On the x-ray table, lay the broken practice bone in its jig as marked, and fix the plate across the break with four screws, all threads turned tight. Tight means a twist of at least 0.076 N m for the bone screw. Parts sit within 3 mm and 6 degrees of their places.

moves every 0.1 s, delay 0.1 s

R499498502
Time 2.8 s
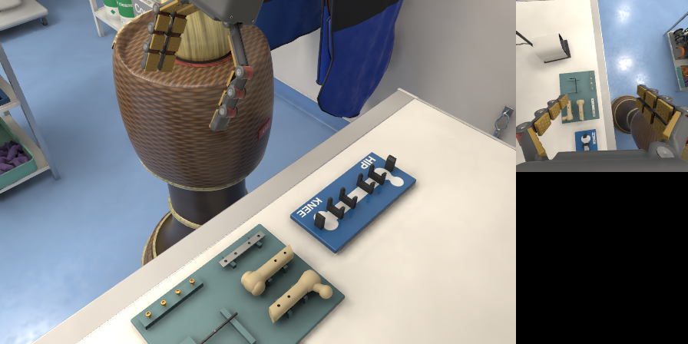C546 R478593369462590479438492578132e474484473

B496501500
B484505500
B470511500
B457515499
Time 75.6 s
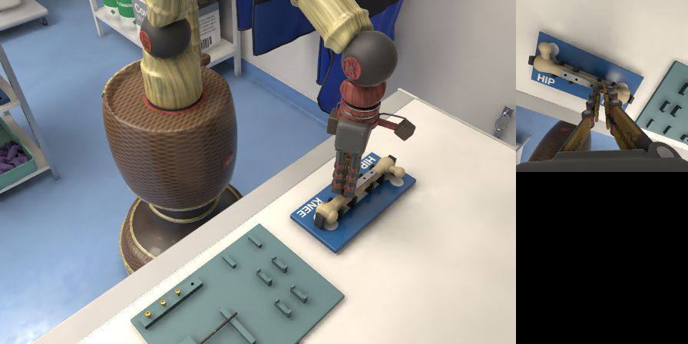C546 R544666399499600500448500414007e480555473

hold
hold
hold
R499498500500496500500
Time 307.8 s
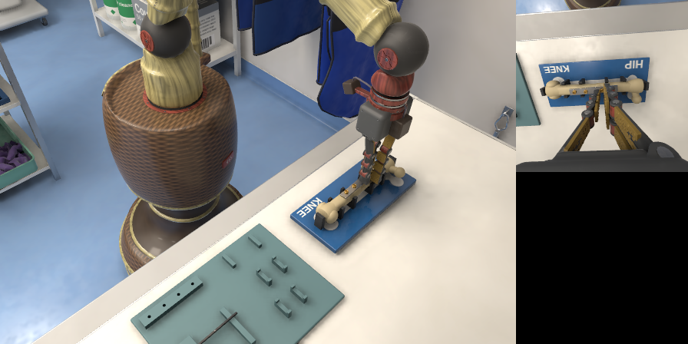C546 R557667407499600500574501567007e486559475

R498498500500515499500
R498498500500519500500
R498499500500518500500
R499499501500511500500
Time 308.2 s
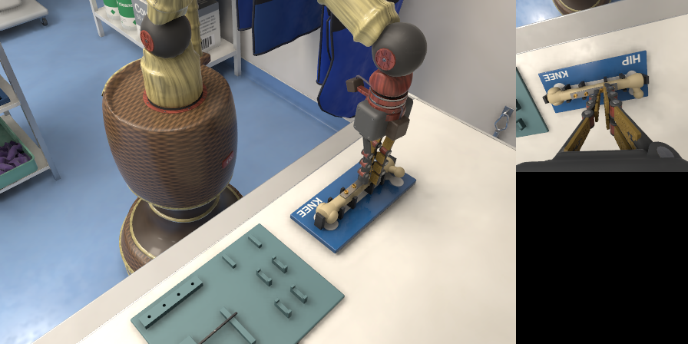C546 R557667407499600500587501550006e486559475

R499499501
hold
hold
R499499501500500500510
R499498501500500500507
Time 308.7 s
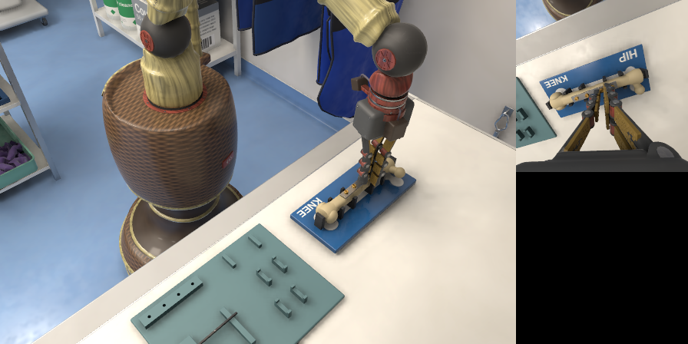C546 R556667407499600500590501544006e486559475

hold
hold
hold
hold
hold
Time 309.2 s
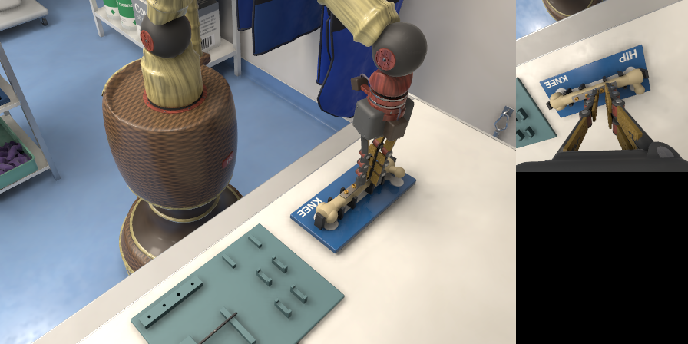C546 R556667407499600500590501544014e486559475

hold
R500498501500485500500
R501498502500472500487
R501499502500478500500
R500499501500491500500
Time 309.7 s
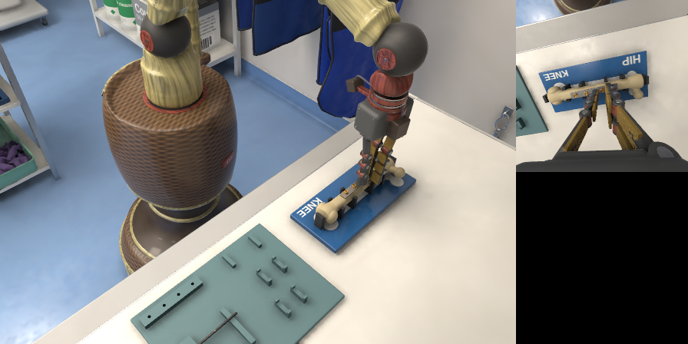C546 R557667407499600501579500561013e486559475

hold
hold
hold
hold
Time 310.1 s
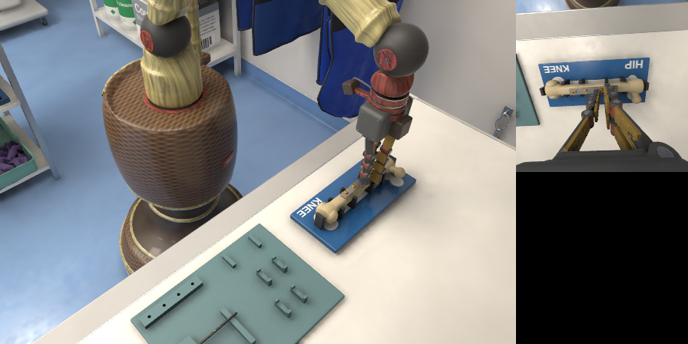C546 R557667407499600501574500567007e486559475

hold
R499498501500501500500
R499498501500508500500
R498498500500515500500
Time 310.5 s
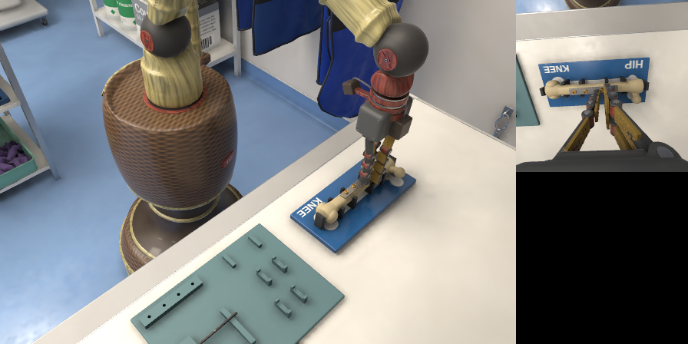C546 R557667407499600501575500566007e486559475

R498498500499519500500
R498498500499518500500
R499498501500511500500
hold
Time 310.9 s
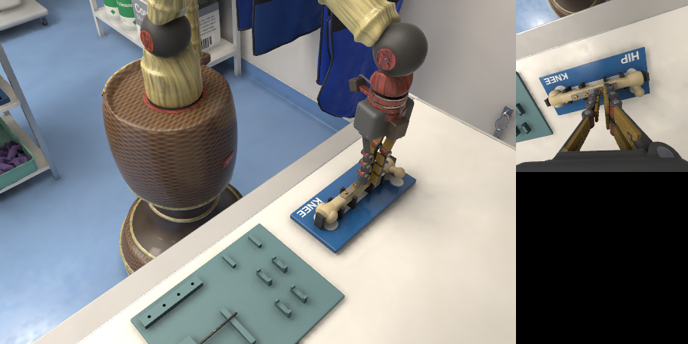C546 R556667407499600500589501546006e486559475

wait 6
R499498502500500500510
R499498502500500500507
hold
hold
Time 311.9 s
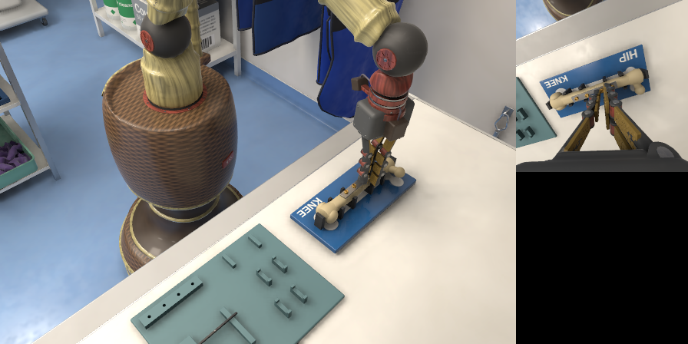C546 R556667407499600500590501545007e486559475

R500498501
hold
hold
hold
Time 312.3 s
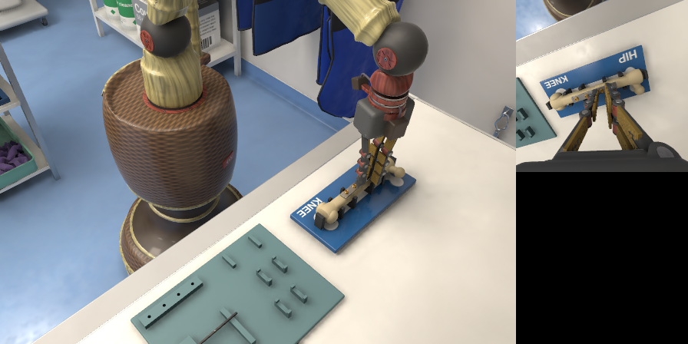C546 R557666407499600500590501544013e486559475

R500498501500485500500
R501498501500472500487
R500499501500478500500
hold
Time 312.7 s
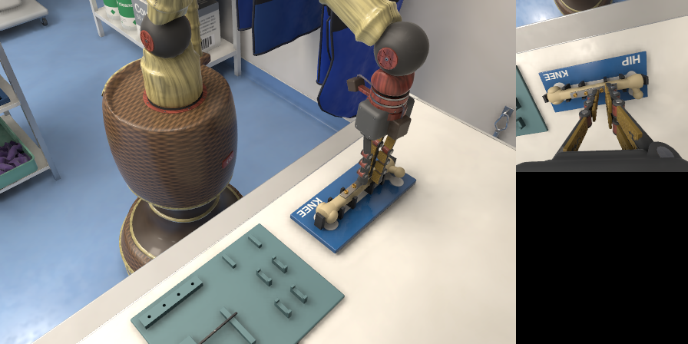C546 R557666407499600500576501565013e486559475

hold
R499498500500500499500
hold
hold
